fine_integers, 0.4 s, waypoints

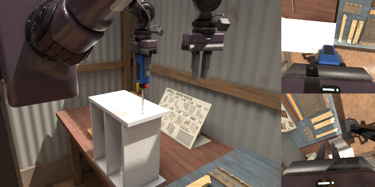R 447 -269 571, 0 1 -100, -97 25 0, 20. L 394 -45 543, 2 0 -100, 5 -100 0, 42. Base. Camera -38 -684 711, 52 79 -31, 84 -55 1
44685,-26906,57122,-19176,24812,78,2032,39438,-4488,54301,31390,781,358,4183,0,0,0

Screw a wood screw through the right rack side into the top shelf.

44579,-26882,57169,-19179,24817,70,2032,39326,-4453,52832,31390,782,353,3157,1,-5,0
